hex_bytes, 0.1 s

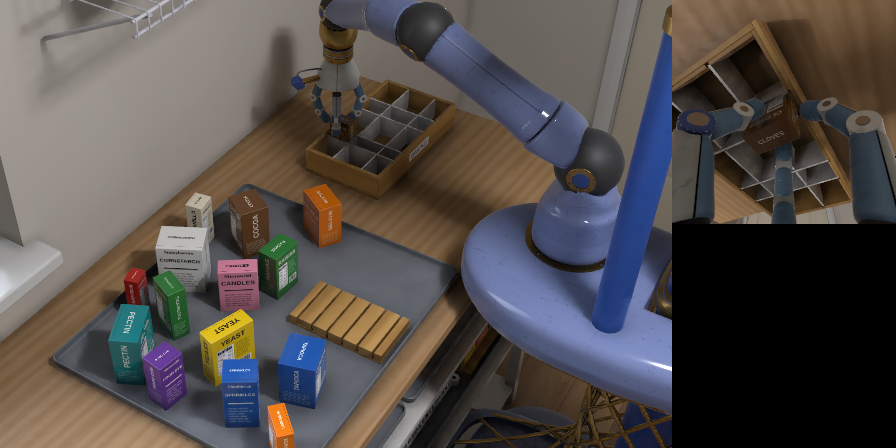R 18 1185 1720, 0 100 -2, 5 2 100, 40, tips 0 -29 146, 22 13 145, -25 14 147. Base. Camera 1273, 1 65 76, 100 -1 0

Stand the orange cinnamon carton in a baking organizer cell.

800800800800800800B1D80080080080980D803800800800800800800
